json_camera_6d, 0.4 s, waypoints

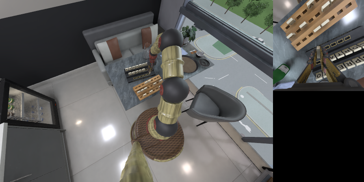R 159 -238 1073, 0 44 90, -100 -6 3, 11. Base. Camera 1017, 0 -43 -90
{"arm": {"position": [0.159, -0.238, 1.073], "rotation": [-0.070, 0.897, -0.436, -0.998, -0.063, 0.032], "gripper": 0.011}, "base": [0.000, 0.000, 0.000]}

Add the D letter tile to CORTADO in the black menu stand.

{"arm": {"position": [0.136, -0.301, 1.119], "rotation": [-0.812, 0.527, -0.250, -0.583, -0.732, 0.352], "gripper": 0.008}, "base": [0.000, 0.000, 0.000]}
